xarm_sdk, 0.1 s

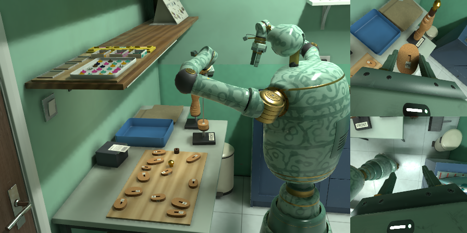R 480 -434 322, 11 23 -97, 70 -71 -9, 70. L 523 69 333, 55 -34 -76, -53 -85 -1, 55. Base. Camera -478 1397 843, 61 -70 -38, -77 -64 -5
right.set_servo_cartesian([480.4, -434.0, 322.4, -174.9, -14.0, 43.2])
right.set_gripper_position(537)
left.set_servo_cartesian([522.9, 69.1, 333.2, -179.6, -40.5, -32.5])
left.set_gripper_position(426)
base.move(0.0, 0.0, 0.0)

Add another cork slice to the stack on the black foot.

right.set_servo_cartesian([480.7, -434.1, 322.2, -174.9, -14.0, 43.2])
left.set_servo_cartesian([524.2, 37.6, 337.1, -180.1, -43.7, -48.9])
left.set_gripper_position(388)
base.move(-0.1, -0.1, 0.0)
